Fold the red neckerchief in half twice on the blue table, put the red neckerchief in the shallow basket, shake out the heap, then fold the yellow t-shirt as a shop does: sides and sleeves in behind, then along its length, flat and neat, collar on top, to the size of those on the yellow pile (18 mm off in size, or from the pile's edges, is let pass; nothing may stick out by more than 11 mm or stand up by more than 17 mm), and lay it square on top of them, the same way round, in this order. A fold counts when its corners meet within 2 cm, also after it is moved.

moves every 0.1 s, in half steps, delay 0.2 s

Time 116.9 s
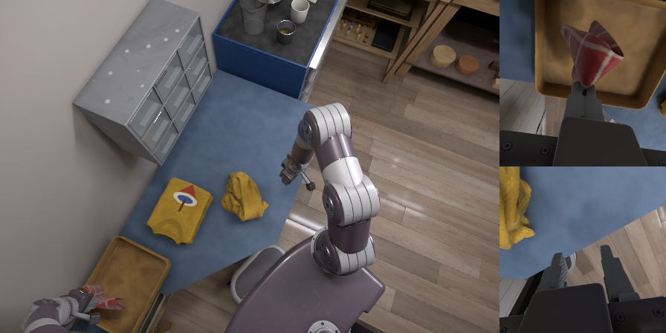C570 R541762334500600500571500571044e544635325 L372749224500600500543500590003e421643213

L483526472
L484530476
L487530479
L491532483
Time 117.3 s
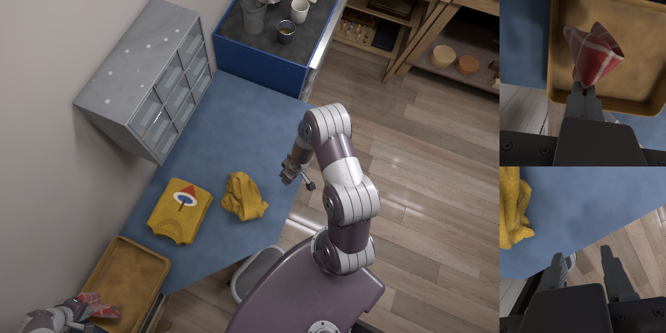C570 R541762334500600500571500571044e544635325 L369754219501600500543500590003e418650210

L496532490
L500530500
L504530507
L507530513
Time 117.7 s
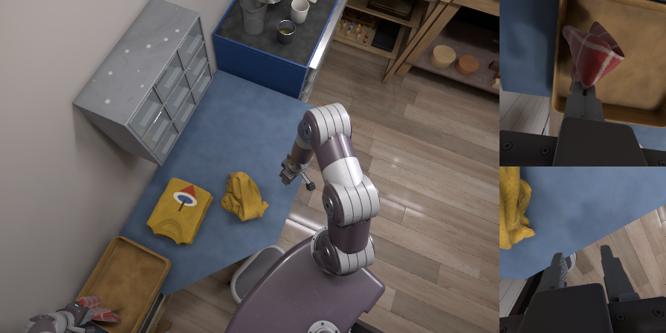C570 R541762334500600500571500571044e544635325 L367761216500600500543500590003e416656209

L511530517
L511530523
L513530524
L514532525
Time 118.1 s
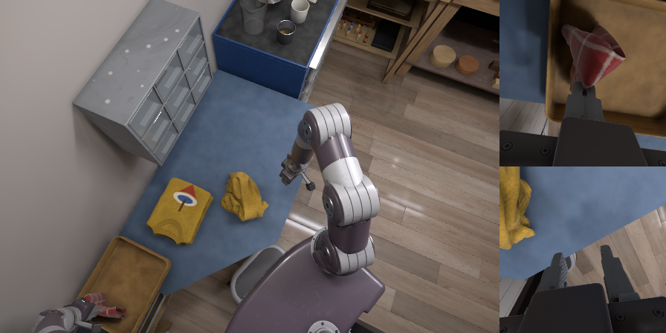C570 R541762334500600500571500571044e544635325 L368769220500600500543500590003e416661211

L516534527499498501500
L517534531497498503500
L520534537494500503500
L521534538494500503500
